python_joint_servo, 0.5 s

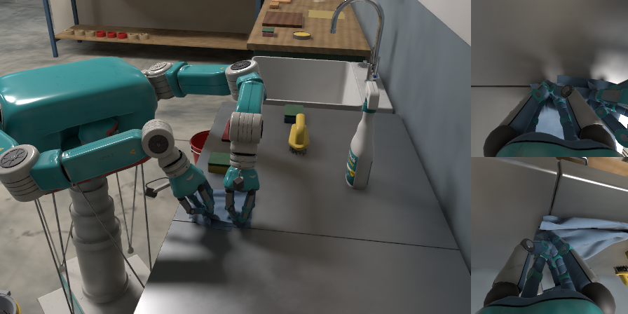R joints 95 16 -56 65 74 -77 -35, 577 93 31, 29 38 -88, -24 92 32, 0, tips 0 -3 120, 9 0 128, 0 6 124, -4 0 126. L joints 103 45 -86 68 -73 67 -46, 635 139 19, 24 -26 -94, -2 -97 26, 0, tips 0 2 123, 5 0 127, 0 -7 123, -7 0 124. Torso joints 296. Camera 1265 -362 653, -68 53 -50, 60 80 2
right.servo_j([1.653, 0.271, -0.970, 1.130, 1.289, -1.342, -0.612])
right.gripper.move(0.000)
right.move_thumb(0.000, -0.003, 0.120)
right.move_index(0.009, 0.000, 0.128)
right.move_middle(0.000, 0.006, 0.124)
right.move_ring(-0.004, 0.000, 0.126)
left.servo_j([1.794, 0.786, -1.496, 1.186, -1.272, 1.177, -0.807])
left.gripper.move(0.000)
left.move_thumb(0.000, 0.002, 0.123)
left.move_index(0.005, 0.000, 0.127)
left.move_middle(0.000, -0.007, 0.123)
left.move_ring(-0.007, 0.000, 0.124)
torso.move(0.296)

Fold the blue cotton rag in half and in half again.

right.servo_j([1.651, 0.277, -0.970, 1.141, 1.289, -1.345, -0.607])
right.move_thumb(0.000, 0.024, 0.096)
right.move_index(-0.044, 0.000, 0.071)
right.move_middle(0.000, -0.034, 0.076)
right.move_ring(0.042, 0.000, 0.073)
left.servo_j([1.796, 0.767, -1.493, 1.152, -1.268, 1.186, -0.821])
left.gripper.move(0.066)
left.move_thumb(0.000, 0.038, 0.123)
left.move_index(0.040, 0.000, 0.122)
left.move_middle(0.000, -0.042, 0.123)
left.move_ring(-0.042, 0.000, 0.123)
